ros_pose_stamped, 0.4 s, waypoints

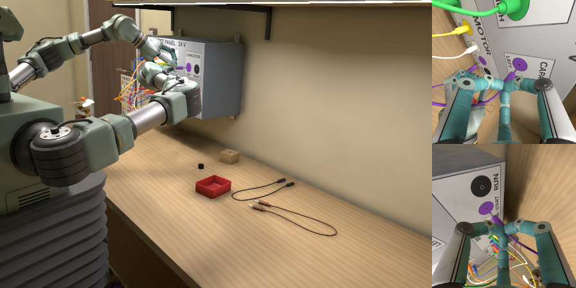R 716 86 220, 79 22 -57, -57 59 -57, 1, tips 0 -7 130, 8 3 133, -9 4 133. L 722 107 360, 68 -44 -59, 70 13 70, 1, tips 0 7 130, 8 -3 133, -10 -4 133. Base. Camera -333 -867 533, 77 56 -31, 60 -80 5
right_pose: {position: {x: 0.7156, y: 0.0861, z: 0.2201}, orientation: {x: -0.440, y: 0.768, z: -0.113, w: 0.452}}
right_gripper: {position: 0.0013}
right_thumb: {thumb_x: 0.0000, thumb_y: -0.0071, thumb_z: 0.1299}
right_index: {index_x: 0.0085, index_y: 0.0032, index_z: 0.1329}
right_middle: {middle_x: -0.0091, middle_y: 0.0037, middle_z: 0.1327}
left_pose: {position: {x: 0.7219, y: 0.1072, z: 0.3604}, orientation: {x: 0.649, y: 0.612, z: 0.106, w: 0.439}}
left_gripper: {position: 0.0014}
left_thumb: {thumb_x: 0.0000, thumb_y: 0.0070, thumb_z: 0.1303}
left_index: {index_x: 0.0080, index_y: -0.0034, index_z: 0.1331}
left_middle: {middle_x: -0.0097, middle_y: -0.0038, middle_z: 0.1329}
base: {forward: 0.0000, left: 0.0000, turn_left: 0.000}

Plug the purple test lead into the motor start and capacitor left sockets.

right_pose: {position: {x: 0.7257, y: 0.0835, z: 0.2201}, orientation: {x: -0.440, y: 0.768, z: -0.113, w: 0.452}}
right_gripper: {position: 0.0000}
right_thumb: {thumb_x: 0.0000, thumb_y: -0.0015, thumb_z: 0.1266}
right_index: {index_x: -0.0056, index_y: -0.0030, index_z: 0.1217}
right_middle: {middle_x: 0.0047, middle_y: -0.0025, middle_z: 0.1214}
left_pose: {position: {x: 0.7333, y: 0.1062, z: 0.3597}, orientation: {x: 0.649, y: 0.613, z: 0.106, w: 0.438}}
left_gripper: {position: 0.0000}
left_thumb: {thumb_x: 0.0000, thumb_y: 0.0010, thumb_z: 0.1263}
left_index: {index_x: -0.0063, index_y: 0.0033, index_z: 0.1214}
left_middle: {middle_x: 0.0036, middle_y: 0.0022, middle_z: 0.1225}
base: {forward: 0.0000, left: -0.0002, turn_left: 0.000}
